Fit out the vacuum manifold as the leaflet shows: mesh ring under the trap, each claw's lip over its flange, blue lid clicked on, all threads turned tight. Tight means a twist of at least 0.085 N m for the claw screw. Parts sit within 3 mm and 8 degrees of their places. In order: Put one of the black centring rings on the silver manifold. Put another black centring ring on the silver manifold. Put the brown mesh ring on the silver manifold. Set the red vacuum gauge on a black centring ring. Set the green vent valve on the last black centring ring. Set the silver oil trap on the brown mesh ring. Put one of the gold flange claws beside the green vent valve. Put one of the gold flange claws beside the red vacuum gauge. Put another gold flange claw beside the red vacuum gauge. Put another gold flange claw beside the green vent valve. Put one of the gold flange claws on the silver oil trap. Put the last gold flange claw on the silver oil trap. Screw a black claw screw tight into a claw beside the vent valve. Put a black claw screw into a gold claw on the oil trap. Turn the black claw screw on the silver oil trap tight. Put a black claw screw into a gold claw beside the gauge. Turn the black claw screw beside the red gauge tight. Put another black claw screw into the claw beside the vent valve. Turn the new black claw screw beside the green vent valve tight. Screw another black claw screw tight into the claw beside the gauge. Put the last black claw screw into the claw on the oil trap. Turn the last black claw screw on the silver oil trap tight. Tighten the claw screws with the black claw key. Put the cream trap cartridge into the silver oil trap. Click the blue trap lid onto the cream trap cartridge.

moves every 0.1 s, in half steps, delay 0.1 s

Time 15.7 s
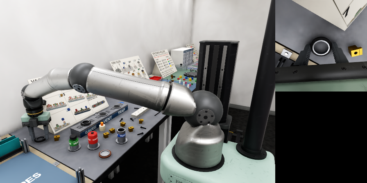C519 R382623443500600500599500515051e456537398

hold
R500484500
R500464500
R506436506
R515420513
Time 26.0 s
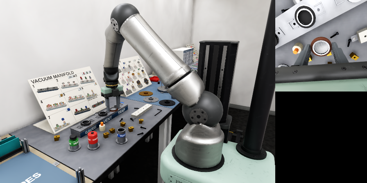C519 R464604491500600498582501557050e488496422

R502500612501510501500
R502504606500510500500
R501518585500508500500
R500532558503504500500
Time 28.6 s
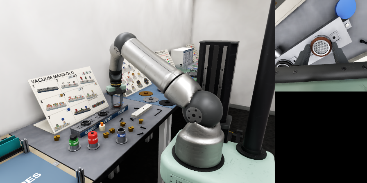C519 R465613520498600504587500550050e488513440

hold
R500504500
hold
hold
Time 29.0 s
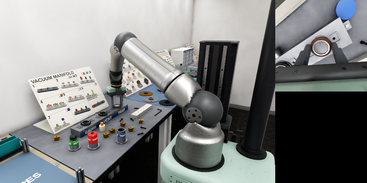C519 R465613520498600504587500550050e487514440

R500500500500500500500
hold
R500500500500500500512
hold
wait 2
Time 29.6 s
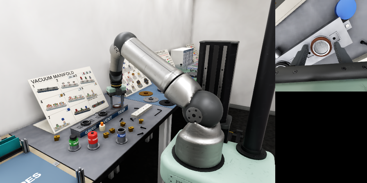C519 R465613520498600504587500550062e487514440

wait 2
R499486499
R499470496
R496462476500496500500
R493464452500492500500
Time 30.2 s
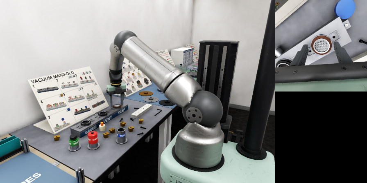C519 R465609519498600504587500550062e488510437

R485472423500488500500
R483486401499484499497
R480492389497482497500e490450426
R480492386497482497500
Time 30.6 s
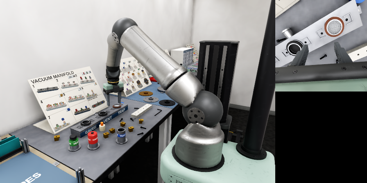C519 R461604501498600504581500559059e487497423

R480492389499482499500
R482492388499482499500
R480492386497482497500
R479492388497484497497
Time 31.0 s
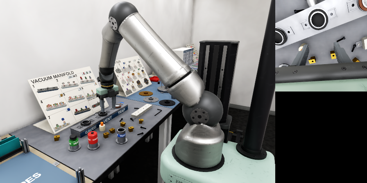C519 R457602475498600502572500569059e489487407

R480492389499484499500
R480492386499482499500
R480492386499482499500
R480492389497482500500
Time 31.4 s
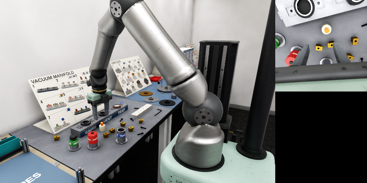C519 R452601450499600502562499578056e493480394

R484492402496484498500
R486496419499488499500
R490502449499492499500
R495508474499496499500
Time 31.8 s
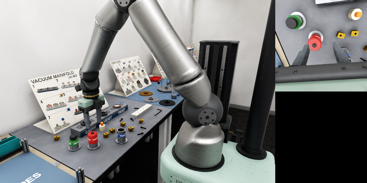C519 R449599430500600501553500585056e496477386

R497508491
hold
hold
hold
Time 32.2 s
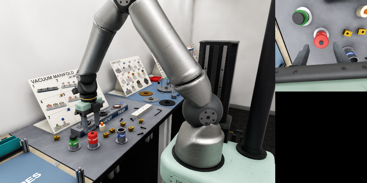C519 R448601428500600500552500585056e496478385

R500512500
R500526500
R500540500
R500548500
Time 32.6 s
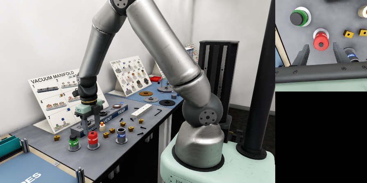C519 R448606428500600500552500585056e492480387

R500544500
R500532500
R500514500
R500504500
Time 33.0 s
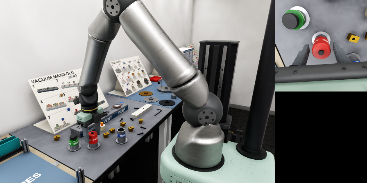C519 R448613428500600500552500585056e488483389

hold
hold
R500500500500498500460
R500500500500498500460
R500500500500500500460
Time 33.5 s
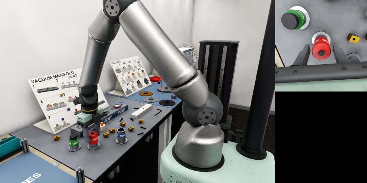C519 R448613428500600500552500586040e488483389

hold
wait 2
R500482500
R500460503
R494436514
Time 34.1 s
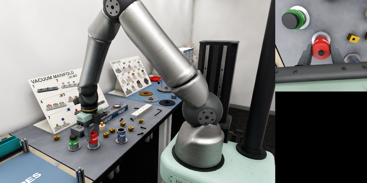C519 R448610428500600500552500586040e491481388

R484422532500502500500
R470438562500504500500
R457464588500506500500
R448486605500508500500
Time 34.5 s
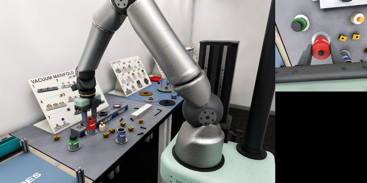C519 R444597439500600500554500584040e491481391

R446496609501508501500
R454502596501506501500
R463508577500504500500
R478520546501504501500
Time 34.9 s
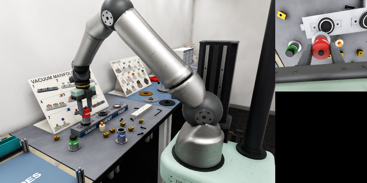C519 R433596461500600500558500581040e482492402

R490528518501502501500
R497518503
hold
hold
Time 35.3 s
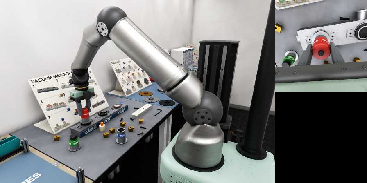C519 R431600465500600500559500581040e480495404

hold
R500506500
R500512500
hold
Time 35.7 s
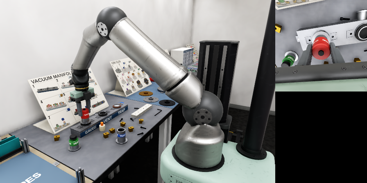C519 R431602465500600500559500581040e479496405

hold
hold
R500500500500500500515
hold
hold
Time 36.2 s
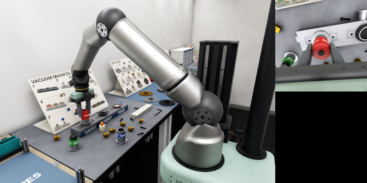C519 R431602465500600500559500581055e479496405

hold
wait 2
R500486500
R500466500
R500446497
